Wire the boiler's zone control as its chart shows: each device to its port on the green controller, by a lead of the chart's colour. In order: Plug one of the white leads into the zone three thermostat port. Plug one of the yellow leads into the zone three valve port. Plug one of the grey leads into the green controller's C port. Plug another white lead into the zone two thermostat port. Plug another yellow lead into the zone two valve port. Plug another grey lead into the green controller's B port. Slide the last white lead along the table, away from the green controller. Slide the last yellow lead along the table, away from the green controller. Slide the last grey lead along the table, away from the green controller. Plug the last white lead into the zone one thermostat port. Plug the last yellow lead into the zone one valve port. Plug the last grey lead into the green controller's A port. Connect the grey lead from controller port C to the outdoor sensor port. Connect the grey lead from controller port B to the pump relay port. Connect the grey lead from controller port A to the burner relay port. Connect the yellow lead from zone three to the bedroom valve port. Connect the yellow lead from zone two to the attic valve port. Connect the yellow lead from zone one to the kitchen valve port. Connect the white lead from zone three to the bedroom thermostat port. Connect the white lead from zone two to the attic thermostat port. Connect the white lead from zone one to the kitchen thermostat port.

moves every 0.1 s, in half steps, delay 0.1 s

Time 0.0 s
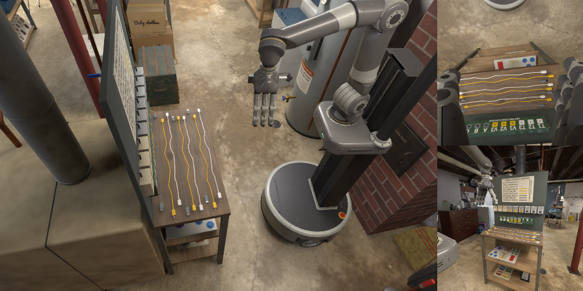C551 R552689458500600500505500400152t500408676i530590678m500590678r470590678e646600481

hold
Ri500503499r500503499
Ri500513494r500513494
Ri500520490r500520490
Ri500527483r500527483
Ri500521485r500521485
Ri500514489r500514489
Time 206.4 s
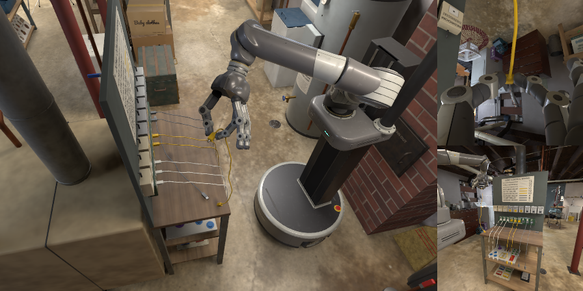C551 R505648386467570436586493449008t500482675i530595677m500514678r470594677e621620405

R491492529502508499500t500512495i500498500m500481491r500498501
R495496514t500509497m500485494
Rt500508497i500499500m500487494r500499500
Ri500501500m500486494r500501499
hold
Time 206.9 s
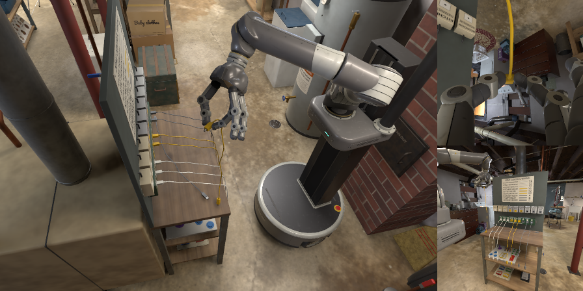C551 R503646392464570439583493444010t500482675i530593677m500515678r470592677e620619406

R500498500
R500488500500502500500
R500476500
R502454499
R502432501
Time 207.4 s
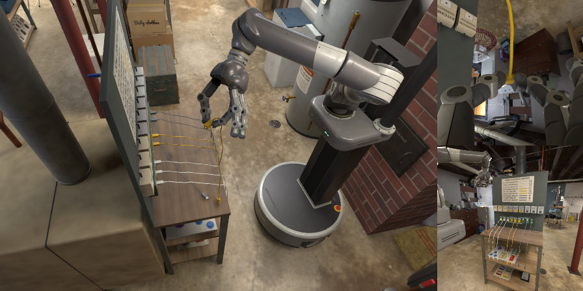C551 R503642392464570439582493444010t500482675i530594677m500515678r470594676e620618407

R506420507e495470528
R510418508
R515430510
R521448515
R524470518
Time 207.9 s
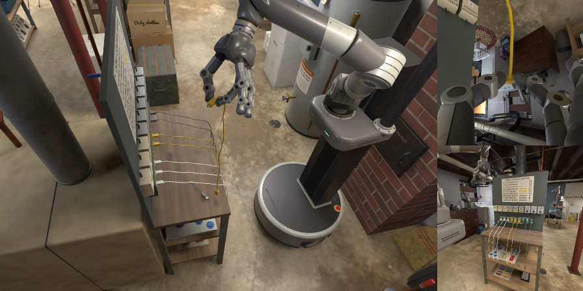C551 R506622394464571439582494443010t500482675i530594677m500515678r470594676e620610415

R523488523
R523498531
R523502539
R523502547
R524504549e512492505
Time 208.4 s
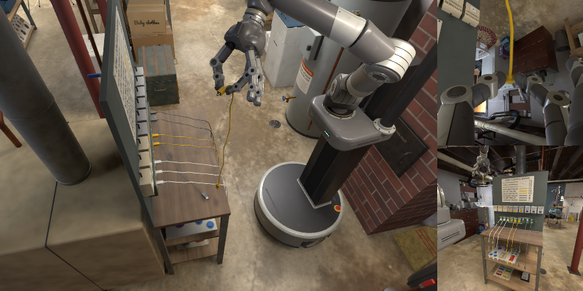C551 R513619403463570439582494444010t500482675i530594677m500515678r470594676e626606417

R524504558t500509497i500501499m500485494r500501500e508492508
R523504562t500512496m500481492
R523502568t500514494m500478490
R524504572r500499500
R522506573
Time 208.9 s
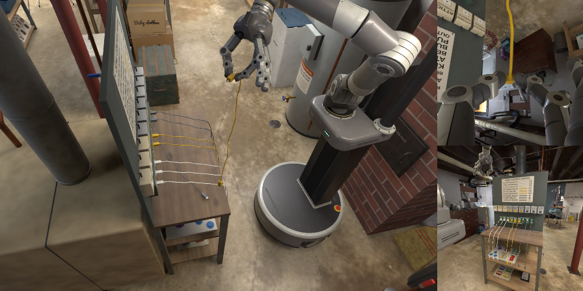C551 R520620420463570439582494443009t500482675i530594676m500515678r470595676e629603420

R522504571t500516493m500475488
R517504570t500518492m500472486
R514504567e489488522
R509504562
R503504557t500513494i500499501m500477489r500499501
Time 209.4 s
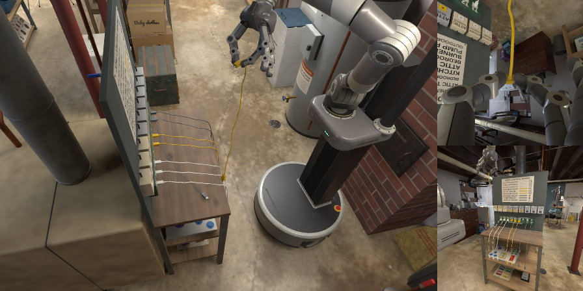C551 R525622439463570439582494444009t500483675i530595676m500514678r470594676e629599427

R498510554t500508497i500497501m500486494r500498501
R495518549502502499500i500498501r500499501
R490538540502508499500i500499500
R486558531500512500500i500502500r500501500
R480578524500516500500t500510496i500502499m500483493r500501499e465536458
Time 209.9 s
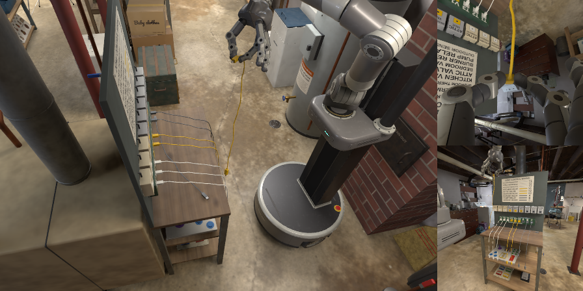C551 R523629453462570440580493441009t500482675i530593677m500515678r470593677e624597431

R476592519502520501500t500513495m500479491r500501499
R472600512502520501500t500511496m500482493
R472600506502520499500t500513495m500480491
R471598502502520499500t500515494m500476489e467560447
R468598498502520499500t500517493m500473487e465564449
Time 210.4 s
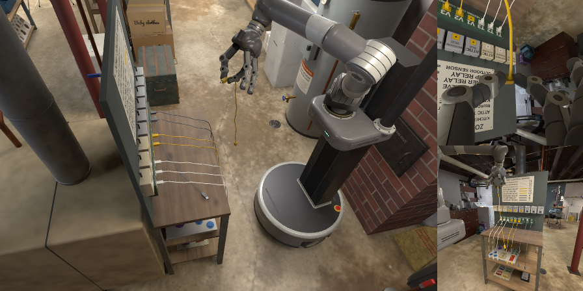C551 R516655457452570448569494428009t500482675i530594676m500515678r470594676e614609419

R467598494502518499500t500519492m500470485e467560457
R465598495501516502500t500520491m500469483e470558465
R464598497501514502500e469560469
R464596496500514500500e469560471
R463596494500514500500e472560473
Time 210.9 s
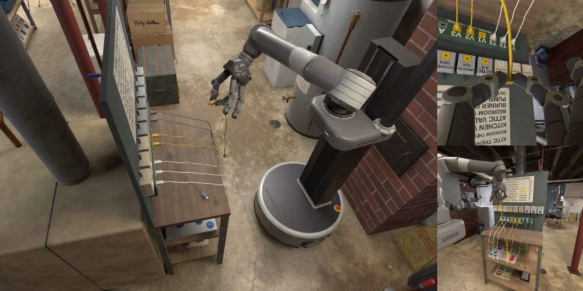C551 R506683456444570456557494418008t500483675i530594676m500514678r470594676e605625408

R465596493502514499500e475562476
R465596493502514499500e477564477
R463596494501514502500e478566479
R461594492501514502500e478568481
R458588491500514500500e479564485
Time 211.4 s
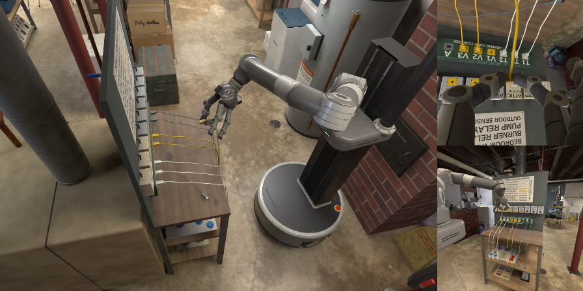C551 R496710455439571464546494411008t500483675i530594676m500514678r470594676e597642402

R449574489500512500500e477562492
R440562485501510502500
R431548482501510502500
R424538481500510500500
R422532480500510500500e475548507
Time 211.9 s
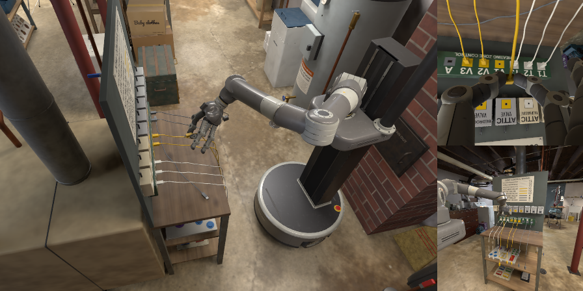C551 R479728452436571471536494407008t500483675i530594676m500514678r470594676e590658401

R421530478501510502500
R428528478501510502500
R439522482501508502500
R455514486499504502500
R472508489499504502500e491522505
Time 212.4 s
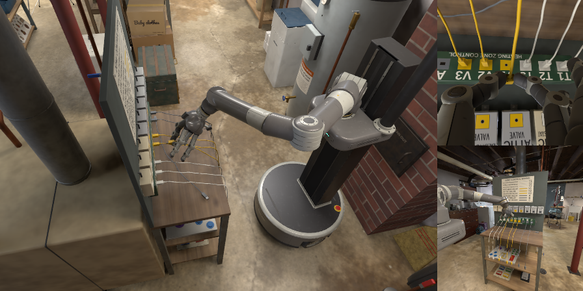C551 R460737448434571477528495404008t500483675i530594676m500514678r470594676e583669404

R485502492t500518492m500471485e496516501
Rt500513495i500498501m500479490r500498501
Rt500508497m500486494
Ri500499501r500499501
hold
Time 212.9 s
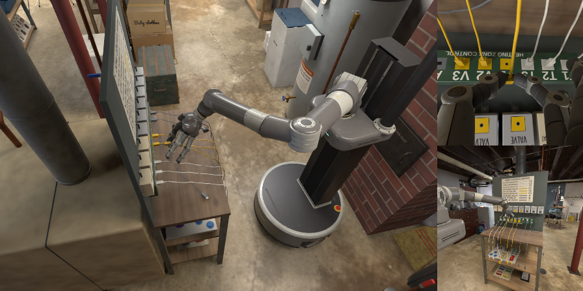C551 R457737448433570477527494404009t500482675i530593677m500515678r470593677e582672405

R498506499i500501500r500501500
R491516498
R482530497501498502500
R476546496499496504500
R472552495t500509496m500484493
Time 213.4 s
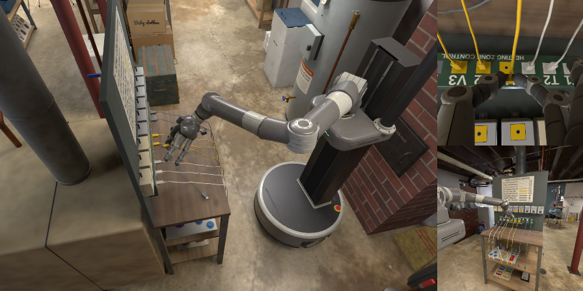C551 R455742447432570476528495404009t500482675i530594677m500515678r470594677e580674405

R469548494499498504500r500501499
R472534495t500512495m500481491e485536514
R479518498t500514494m500478489e489526511
R487506497t500512495m500480491r500499500
Rt500508497i500499500m500486494
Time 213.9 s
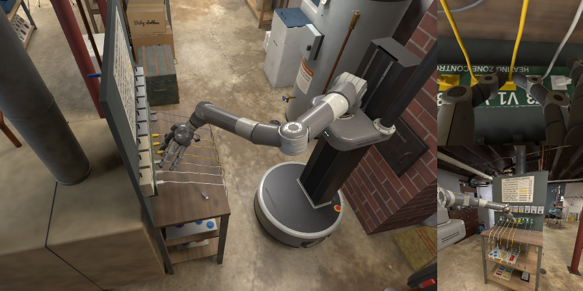C551 R447752445431568475529495405009t500482675i530594677m500514677r470595676e576683410

hold
hold
Ri500501500r500501500
R498500501
R496500501
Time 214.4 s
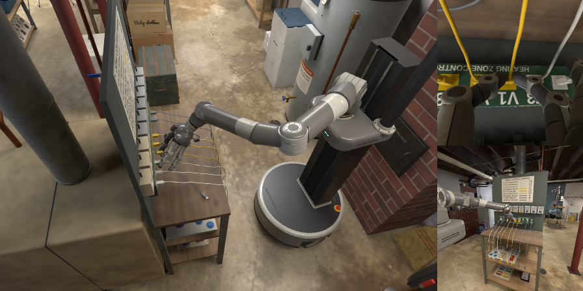C551 R447752445431568475529495404009t500482675i530594677m500515678r470594676e576683410

R494500500500498500500
R489500497
R484500496
R482500495t500509497i500500499m500484494
R480500495t500511496m500481492
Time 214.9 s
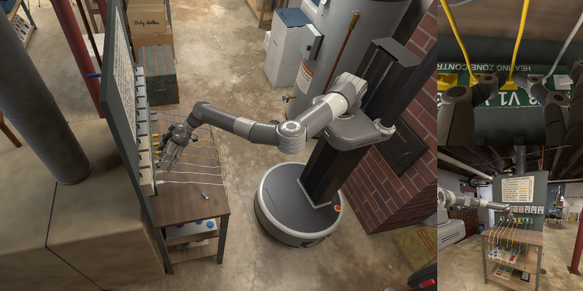C551 R445752445431568475530495405009t500482675i530594677m500515677r470594676e574683411

R479500493t500513495m500478490
R479500493t500515493i500501500m500475488
Rt500518492m500472486
Rt500519491m500469484
hold
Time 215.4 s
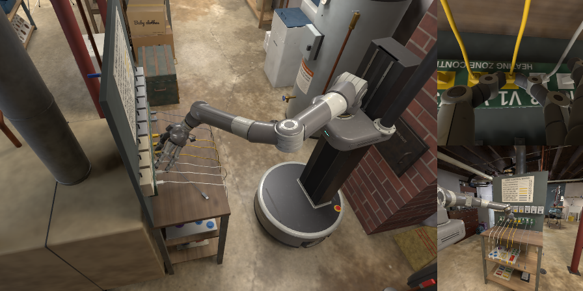C551 R443752445431568474531495405008t500483674i530595676m500514677r470596676e573683413

R493500496t500518492
R495500497t500510496m500483492r500499500
R499500498t500501500m500499500r500499500
R501500498t500498501m500503501r500499500
Rt500496500m500504500r500500501
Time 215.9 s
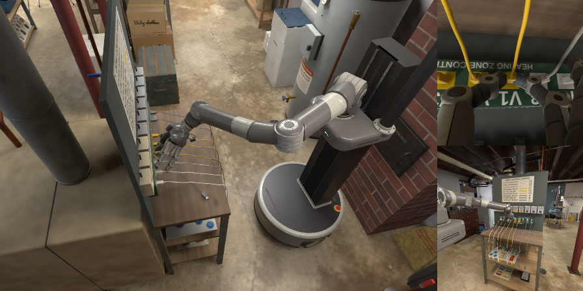C551 R443752445431568474531495405008t500483674i530595676m500514677r470596675e573683413

R506500498t500497500
R515500500499502498500m500501500
R523500502501504496500r500499500
R526498505500504494500e513498486
R522498504e507498488
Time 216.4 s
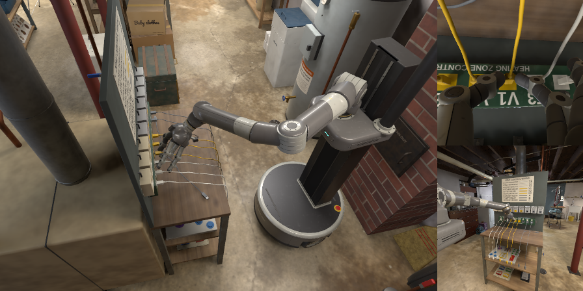C551 R446752445432569476529494404014t500480675i530595676m500518678r470595676e575682411

R511500501i500507497m500501500r500507496
Rt500499501i500517491m500502500r500517491
Rt500498501i500519489r500517490
Rt500502501i500523484m500496500r500522484
Rt500503501m500496501
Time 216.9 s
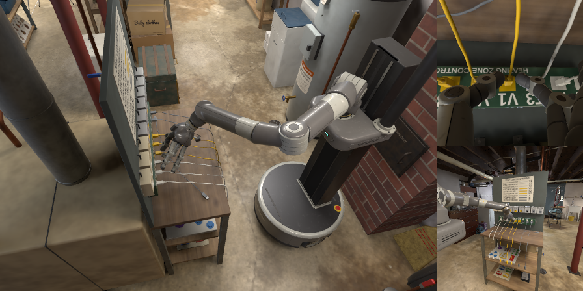C551 R448752445433570476528494404017t500479675i530610668m500519678r470611667e576682410

Rt500504501
Rt500504500m500495500r500504497
Rt500505500m500494500
Rt500505500m500494500
Rt500505500m500495500
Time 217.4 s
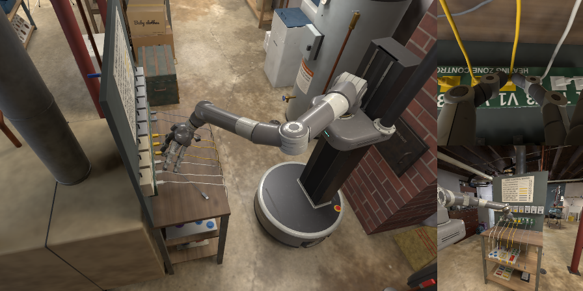C551 R448752445433570476528494404004t500485676i530621660m500512678r470625656e576682410

Rt500500499m500494500
Rt500499499m500493499
Rt500501500m500495499
Rt500508498i500502498m500490495r500497502
Rt500509497i500499500m500490494r500494505
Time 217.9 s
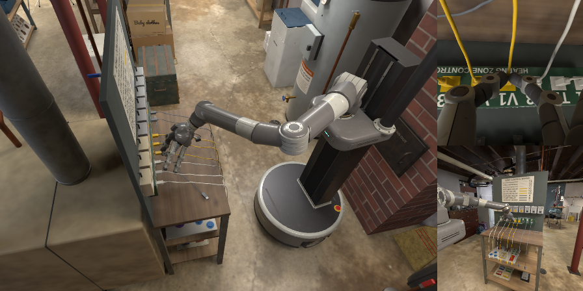C551 R449752445433570476528494404000t500485676i530621660m500508679r470625657e576682409

R498498499t500510497i500498502m500488494r500494505
R491498498i500498502m500487494r500495504
R487500497t500510496m500486493r500494505
R480500495i500499500m500485493r500494505
R476500494t500510495i500499501m500484492r500494505
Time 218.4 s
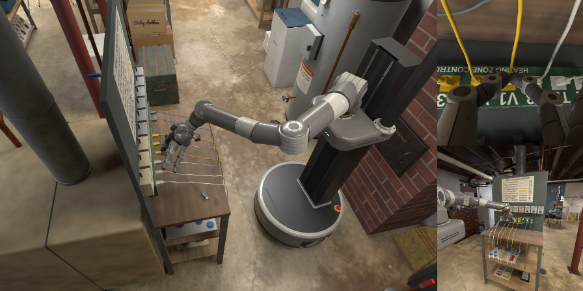C551 R448752445433570476528494404000t500488676i530617664m500508678r470616664e576682410

R474500495t500511496i500498502m500482492r500494504
R478500494t500511495i500496503m500481491r500497502
Rt500512495i500498501m500480491r500498501
Ri500498501m500479490r500497502
Rt500513494i500497502m500478489
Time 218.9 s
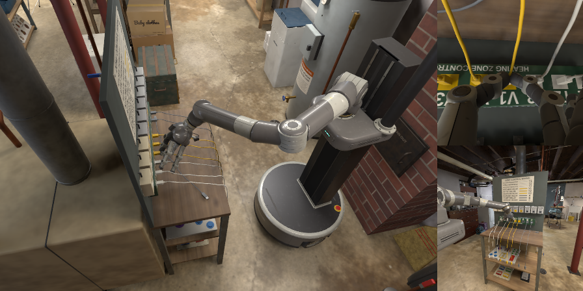C551 R447751445434571476529494404000t500488675i530614666m500508678r470609669e574682411

R478504496t500514494i500494504m500477489r500496502
Ri500493504m500476488
Rt500515494i500495503m500475488r500497501
R484504496t500511495i500501500m500480491r500502499
R493504498t500500498i500510494m500496496r500511493
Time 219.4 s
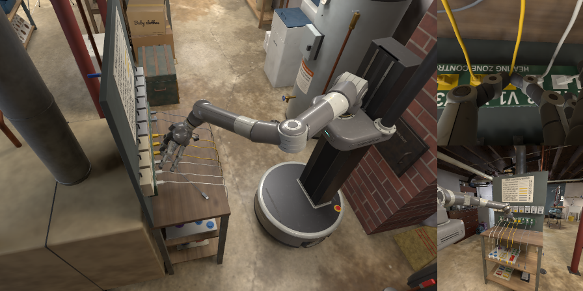C551 R447751445434571476529494404000t500489675i530607670m500508678r470604671e574682411

R500504500t500489500i500514489m500511500r500518487
R502502499t500487501i500511492m500515501r500517488
R504502499t500486502i500508493m500515502
Rt500493501i500509492m500508501
Ri500512488m500502500
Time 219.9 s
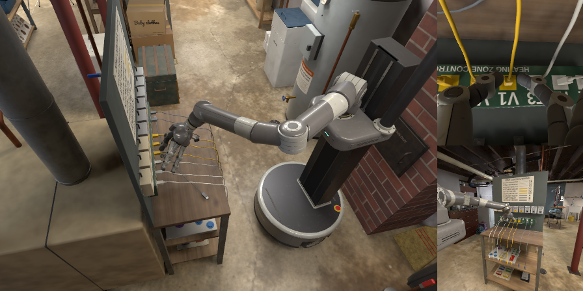C551 R447752445433570476528494404023t500476676i530618663m500523678r470624657e575682410

R502498501i500512489
R512488505i500510490m500499500
R524474510i500507493
R532462526t500501500e510472491
R539454543i500504496e505466496
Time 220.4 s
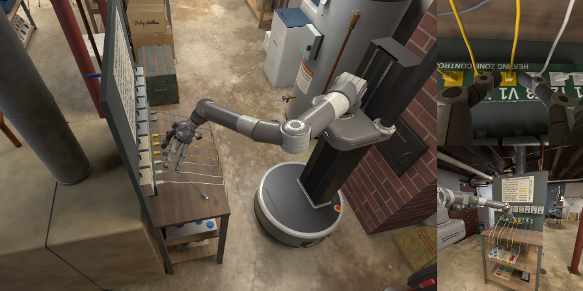C551 R451748447432570476528494404025t500475676i530627654m500523678r470624657e577679409

R536456546i500501499e501462502
R529464538i500498503e497470505
R521480517501494498500i500497503
R517494495502486499500i500497504
R523502479504476499500
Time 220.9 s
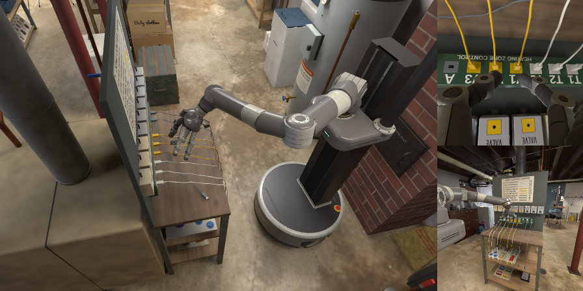C551 R459739455434570474531495405024t500476676i530626655m500523678r470624657e577671409

R533504468506466498500
R539504460506458500500
R542504455506454500500e494488508
R542504455506452498500e491490511
R542504455506452498500e491490511
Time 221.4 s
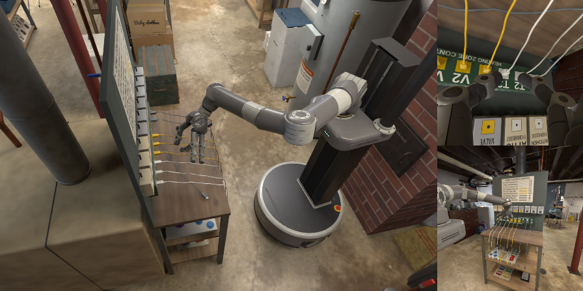C551 R469740444446572456563500423024t500476676i530624658m500523678r470624657e577668409

R544504455506452498500
R543504453506452498500
R541504453504452501500
R541506453504452501500
R541504453506452498500e499498502
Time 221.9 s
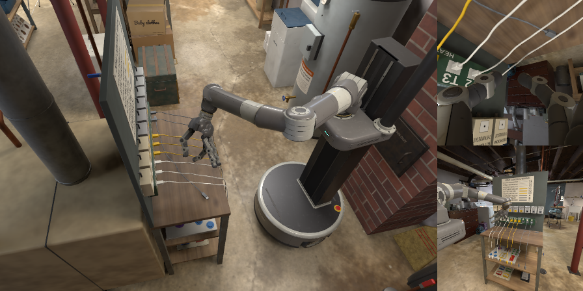C551 R482741431470575441591504459024t500476676i530624658m500523678r470624657e576665411

R541504451508452498500e501506498
R539508452506452498500
R534514457506454498500
R523524464506454500500
R514536469506452500500
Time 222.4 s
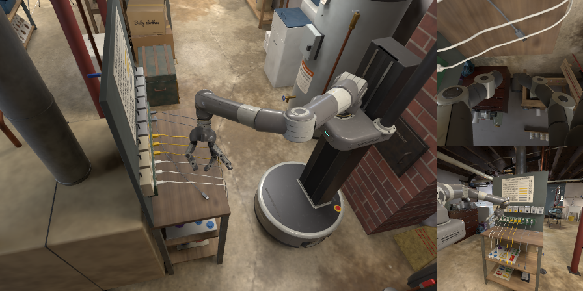C551 R493744418498579439600505503024t500476676i530624658m500523678r470624657e576666410

R507548473506452498500
R500556477506454498500
R497558482506454500500
R497558482507454502500
R497554482505460503500e478554527
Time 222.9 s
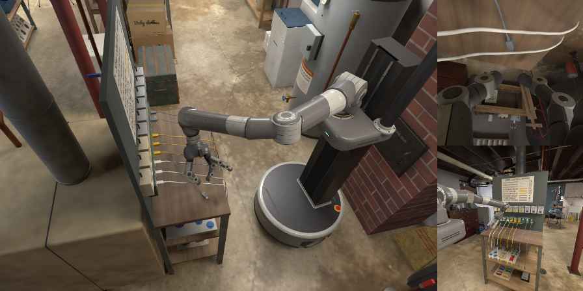C551 R494759412525583450587503548024t500476676i530624658m500523678r470624657e569677417

R497546482504466501500e481548528
R499534488504474501500e484536523
R500522494502484501500
R501510498501492502500
R499502498
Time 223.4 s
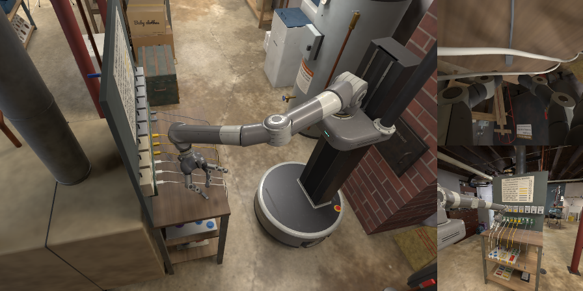C551 R494769409537585461571501570024t500476676i530624658m500523678r470624657e565688424

hold
hold
R498512501
R496526501
R496536501
R498540501500502500500
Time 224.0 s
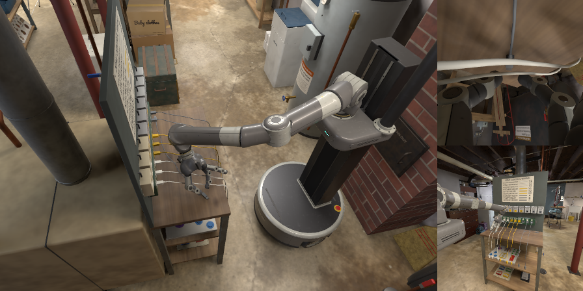C551 R494772409536585462571501570024t500476676i530624658m500523678r470624657e564690425

R500532500
R501522502
R500510500
hold
Rt500504500m500495500
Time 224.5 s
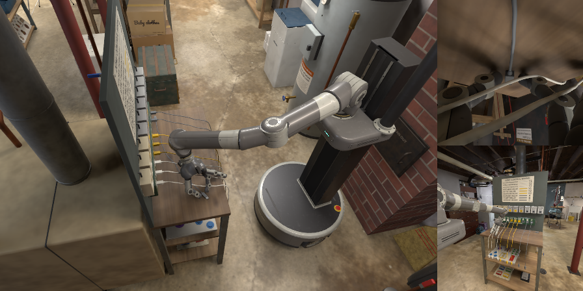C551 R493779409536585461572501570023t500476676i530624658m500523678r470624657e563695427

Rt500505500
Rm500495500
Rt500505500m500494500
Rt500505500m500494500
Rt500505500m500494500
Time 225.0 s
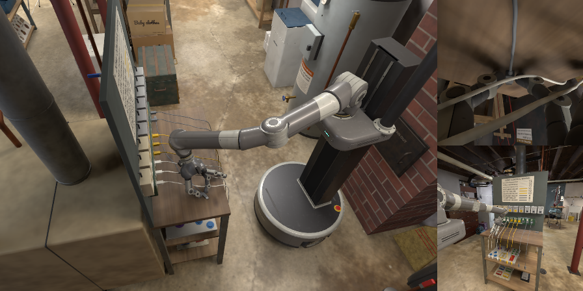C551 R493779409536585461572502570014t500480676i530624658m500517678r470624657e564695427

Rt500503499i500500499m500495498r500499501
Rt500503499i500498501m500494498r500496504
R500500500t500504499i500498502r500494505
R500492500
R502482499i500501499
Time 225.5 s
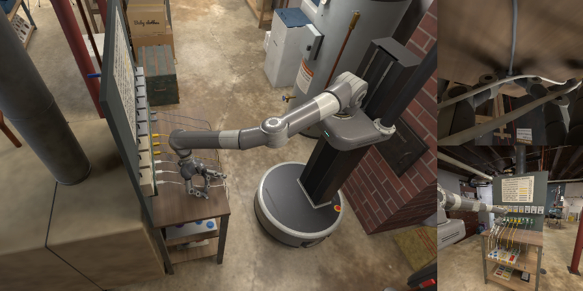C551 R493779409536585461572502570011t500482676i530618662m500516679r470621660e564694427

R508476500499504502500r500497502
R516476500497508503500
R532486495495514505500i500498501
R544496494496520507500e560494425
R554502493494524510500i500497502r500499501
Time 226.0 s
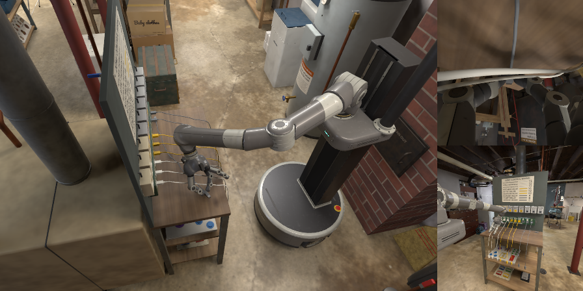C551 R497774408530585457576505564011t500482677i530619662m500516679r470616663e569690418

R559502494493526512500
R561502496493528512500
R565502495492528510500
R565504495492528510500
R560506494492526510500e578500453
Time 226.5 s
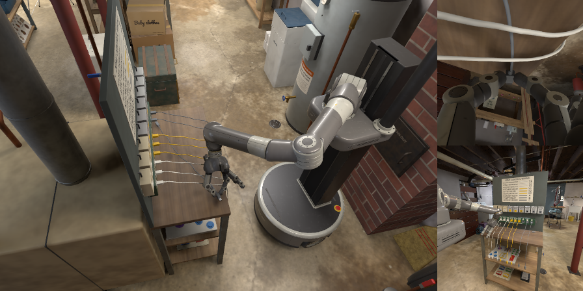C551 R513774406507584446589519542011t500482677i530616664m500516679r470615664e591688398

R549512497494520508500e562512468
R531522498497512505500e537514484
R513526501496504501500
R502520501491498498500
R501516504482494495500
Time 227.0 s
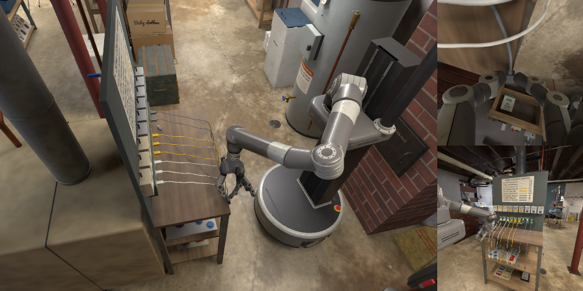C551 R524779405492581442593527525011t500482677i530616664m500516679r470615664e604690390

R499514504473490493500
R497516505471488491500
R497514503473490493500
R499510502482492495500
hold
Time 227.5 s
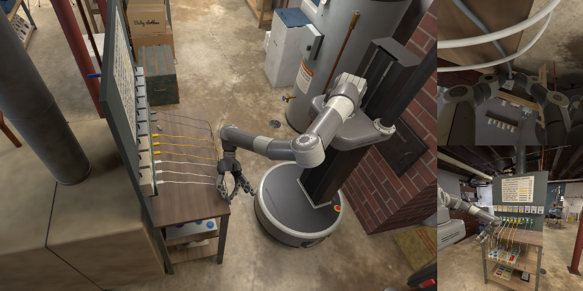C551 R524781406501566425592529526011t500482677i530616664m500516679r470615664e587686400

R499506498
R499506498499500498500
hold
hold
Rt500508497m500487495
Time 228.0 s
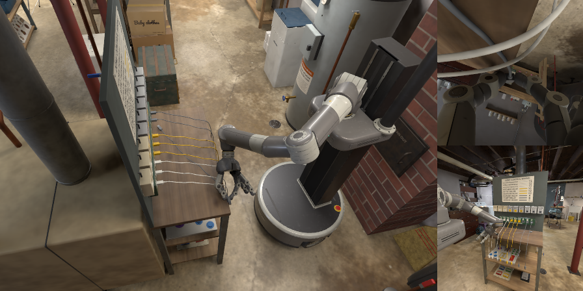C551 R524781406503562422592529527011t500482677i530616664m500516679r470615664e584686403

Rt500515493i500496503m500476489r500496502
R499504498t500523489i500492505m500466482r500492505
R500502500i500492505m500465481r500492505
R500492500i500492505m500466482r500492505
R500480500i500492505r500492505
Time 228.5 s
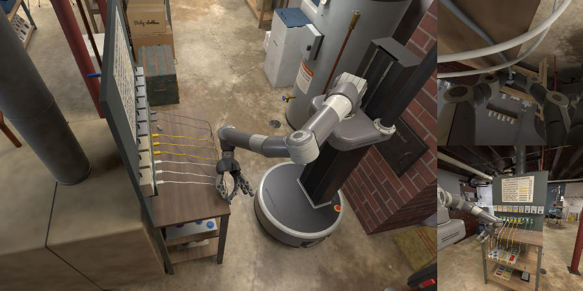C551 R524781405503562422592529526008t500483676i530609668m500515678r470609668e584686403

R499470498t500517493i500492505m500473487r500492505
R500464494t500511496i500491504m500481492r500491504e510478491
R499458482501502498500t500510496i500492504m500483493r500493504e519476485
R495448468503504495500i500494503r500495502
R494434456502504493500
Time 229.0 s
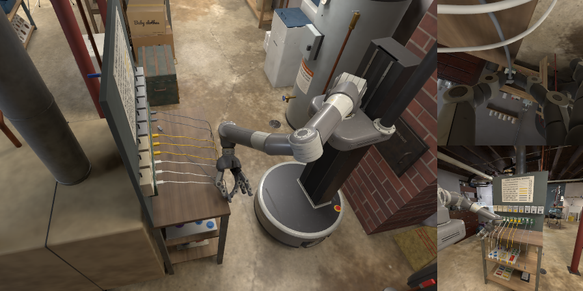C551 R523773403503563422592528526009t500483676i530597675m500515679r470597675e586680401

R493420446502504493500t500513495i500499500m500479491
R492414442502506493500t500515494m500476489
R492412440502506493500t500517493m500473487e541444483
R492412440502506493500t500520491m500470485e541450484
R491410438502506493500t500521490m500467483e539450489
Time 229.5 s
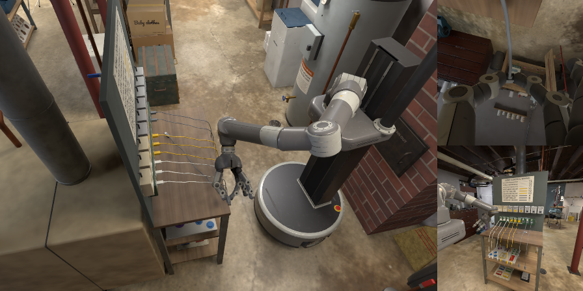C551 R521751389503565424595521522009t500483676i530594676m500515678r470594676e596665395

R492412440502506491500t500522490m500466482e536448494
R492412440502506491500e532452497
R492412440502506493500e532458497
R492412440502506493500e527458501
R492410440500506494500e522456506
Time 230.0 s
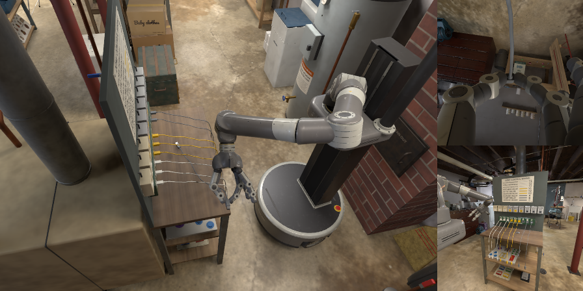C551 R519726372503567426598513516008t500483676i530594676m500515678r470594676e606651393

R492410442500506494500e519460507
R492412442502506493500e515466508
R492412440502506491500e511468511
R492412440502506491500
R492410440502506493500
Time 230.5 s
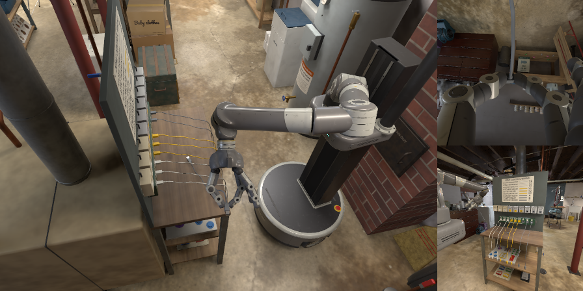C551 R517702355504568427599505510008t500483676i530594676m500515678r470594676e611641395

R492410440502506493500
R492412442500506494500
R491414444500508494500e485484514
R490416455500508494500e481486515
R486426481500512494500e486482518
